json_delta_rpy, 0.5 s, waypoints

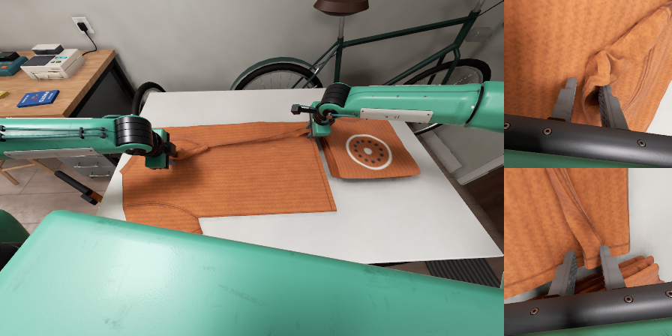R 659 -121 26, 38 8 -92, 90 20 39, 29. L 450 349 28, 38 9 -92, 90 21 39, 28. Base. Head 10 56. Camera 125 13 526, 55 9 -83, 17 -99 0

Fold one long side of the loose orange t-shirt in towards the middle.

{"right": {"position": {"x": -5.0, "y": -1.2, "z": 0.7}, "rotation": {"roll": -2.3, "pitch": 10.7, "yaw": -0.3}, "grip": 0.33}, "left": {"position": {"x": -6.1, "y": -1.4, "z": -0.6}, "rotation": {"roll": -2.5, "pitch": 10.6, "yaw": -0.3}, "grip": 0.32}, "head": {"pan": -0.1, "tilt": 0.0}}
